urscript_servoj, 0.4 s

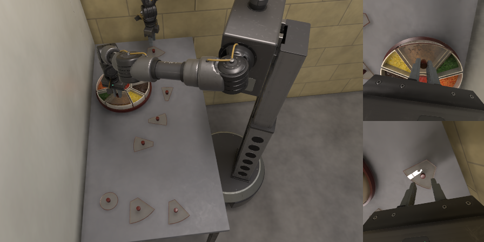R joints 77 26 -101 64 -69 -3 125, 599 -279 95, 0 0 -100, 6 -100 0, 38. L joints 80 5 -113 48 -65 8 50, 627 148 94, 0 0 -100, 100 5 0, 16. Torso joints 914. Base. Camera 33 919 1257, 17 -52 -84, -95 -30 0
servoj([1.3411, 0.4499, -1.7657, 1.1106, -1.2126, -0.0604, 2.1800]) # right
rq_move(167) # right
servoj([1.3966, 0.0873, -1.9739, 0.8435, -1.1380, 0.1349, 0.8771]) # left
rq_move(217) # left
set_torso([0.914])
set_base([0.000, 0.000, 0.0000])

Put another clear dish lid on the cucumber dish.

servoj([1.3411, 0.4495, -1.7658, 1.1096, -1.2126, -0.0600, 2.1796]) # right
servoj([1.3932, 0.0857, -1.9751, 0.8386, -1.1350, 0.1339, 0.8758]) # left
rq_move(254) # left
set_base([0.000, 0.000, -0.0001])
